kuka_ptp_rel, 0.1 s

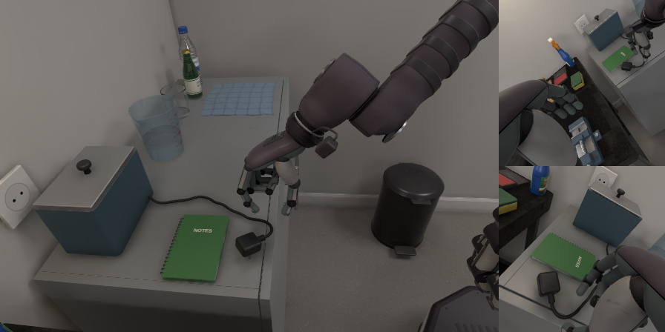R joints -17 44 2 92 -69 24 78, 740 -8 75, 1 17 -98, 100 -6 0, 23, tips 15 15 139, 16 70 140, 6 35 80, -9 32 70, -22 32 63. L joints -1 -14 16 126 -36 41 33, 476 226 270, 0 0 -100, -100 0 0, 114, tips 15 24 137, 21 -109 141, 4 -109 141, -13 -110 136, -28 -111 118. Torso joints 480. Camera 690 386 501, 16 -76 -63, -99 -13 -9

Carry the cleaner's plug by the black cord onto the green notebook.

R: GRIP(22.7)
